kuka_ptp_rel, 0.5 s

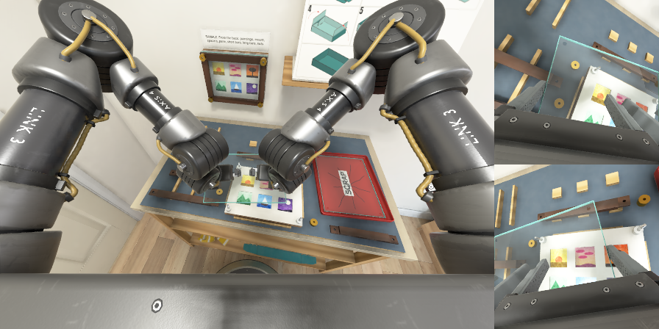R joints 108 0 -123 134 -71 -38 46, 453 -74 106, 54 11 -83, -1 -99 -14, 110. L joints 108 2 -124 135 -69 -39 44, 453 88 107, 54 -12 -83, 0 -99 14, 110. Torso joints 707. Base. Head 0 53. Camera 125 0 595, 61 0 -79, 0 -100 0

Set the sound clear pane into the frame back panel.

R: PTP_REL {A1 -0.02, A2 0.02, A3 0.01, A4 -0.05, A5 0.03, A6 0.02, A7 -0.08}
R: GRIP(109.0)
L: PTP_REL {A1 -0.03, A2 0.06, A3 0.01, A4 -0.03, A5 0.03, A6 0.00, A7 -0.10}
L: GRIP(109.1)
SET_base({forward -9.7, left 0.3, turn_left -3.66})
